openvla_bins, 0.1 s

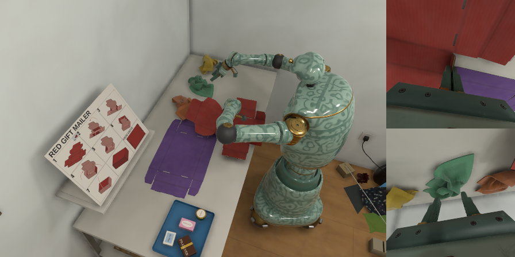R 132 -344 1900, -61 41 68, -22 73 -64, 49. L 170 14 1645, -17 62 77, -28 72 -64, 2. Base. Camera 1296, 0 -67 -74

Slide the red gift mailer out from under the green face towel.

144 133 119 127 133 124 100 125 130 126 129 127 129 0 128 128 128
